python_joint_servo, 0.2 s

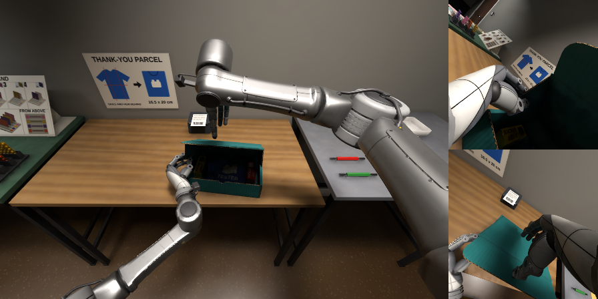R joints 82 30 -63 102 63 -100 89, 646 28 1080, -21 2 -98, 97 -11 -21, 78, tips 11 4 134, 25 98 136, 7 98 136, -12 99 131. L joints 14 19 -43 93 -69 -65 172, 660 139 930, 95 -31 -6, -32 -94 -15, 0, tips 18 -45 133, 25 -59 135, 6 -58 134, -11 -52 129. Torso joints 738. Base. Head 0 42. Camera 139 0 1443, 74 0 -67, 0 -100 0
right.servo_j([1.435, 0.517, -1.096, 1.776, 1.093, -1.744, 1.561])
right.gripper.move(0.078)
right.move_thumb(0.011, 0.004, 0.134)
right.move_index(0.025, 0.098, 0.136)
right.move_middle(0.007, 0.098, 0.136)
right.move_ring(-0.012, 0.099, 0.131)
left.servo_j([0.252, 0.323, -0.757, 1.626, -1.211, -1.127, 2.999])
left.gripper.move(0.000)
left.move_thumb(0.018, -0.045, 0.133)
left.move_index(0.025, -0.059, 0.135)
left.move_middle(0.006, -0.058, 0.134)
left.move_ring(-0.011, -0.052, 0.129)
torso.move(0.738)
base.move(0.000, 0.000, 0.000)
head.move(-0.002, 0.732)

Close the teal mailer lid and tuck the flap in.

right.servo_j([1.433, 0.518, -1.096, 1.777, 1.092, -1.743, 1.560])
right.move_thumb(0.011, 0.005, 0.134)
right.move_index(0.025, 0.097, 0.135)
left.servo_j([0.253, 0.327, -0.759, 1.623, -1.214, -1.125, 2.999])
left.move_thumb(0.015, -0.075, 0.117)
left.move_index(0.021, -0.039, 0.125)
left.move_middle(0.006, -0.054, 0.133)
